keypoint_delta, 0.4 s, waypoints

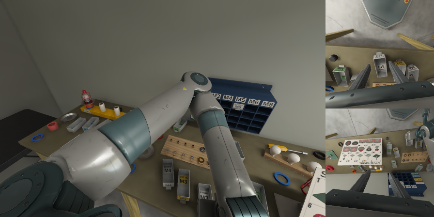R 400 147 94, 29 87 41, -81 -1 58, 68. L 168 554 177, 6 94 34, -99 1 14, 68. Base. Head 38 34. Camera 630, 0 56 83, 100 0 0

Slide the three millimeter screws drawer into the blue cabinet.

R500500500 L499555500500500500500500500 B500500500
